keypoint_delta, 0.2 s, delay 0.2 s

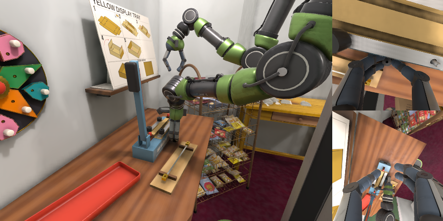R 43 90 861, 0 100 0, 99 0 11, 30, tips 0 -24 146, 12 23 147, -12 23 147. L 48 360 636, -1 100 -5, 21 6 98, 14, tips 0 17 145, 12 -14 146, -12 -14 146. Base. Camera 382, 1 35 94, 100 -2 0

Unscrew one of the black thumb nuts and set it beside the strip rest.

R500500500496499499505499500t500500500i500500500m500500500 L500500500501500504499500495t500502500i500499500m500499500 B500500500
